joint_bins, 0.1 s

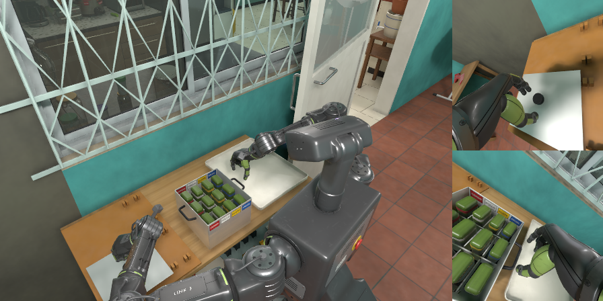R joints 99 52 -103 125 54 -72 90, 466 -166 189, 1 10 -100, 99 -13 0, 39, tips 15 10 125, 15 83 125, 6 44 70, -10 40 62, -21 40 56. L joints 83 65 -97 111 45 -74 87, 498 347 119, 0 1 -100, -86 -52 0, 50, tips 15 -14 124, 24 -79 125, 7 -79 125, -10 -40 66, -22 -39 60. Torso joints 338. Base. Camera -184 573 1089, 55 -56 -62, -72 -70 -1

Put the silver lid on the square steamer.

132 142 126 130 130 130 115 102 128 128 128 128 128 128 128 128 128 128 128 129 128 128 130 123 123 126 118 124 131 133 132 128 128 128 128 128 128 128 128 128 128 128 128 128 128 128 128 128 128 128
